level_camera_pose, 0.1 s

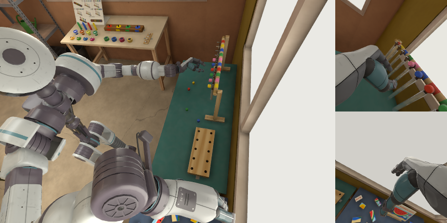R 5 508 49, 0 100 0, 97 0 -26, 119, tips 21 -14 152, 30 130 154, 6 130 155. L 140 981 1012, 91 32 -25, -27 2 -96, 20, tips 21 -30 153, 23 -86 155, 9 -54 93. Base. Camera 1253, -11 83 54, 99 13 0
R501627262500600500597500474119t500500500i500500500m500500500 L535745503591532475473502404020t500500500i500500500m500500500 B500500500

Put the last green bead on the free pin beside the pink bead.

L528757493580555476469503405020
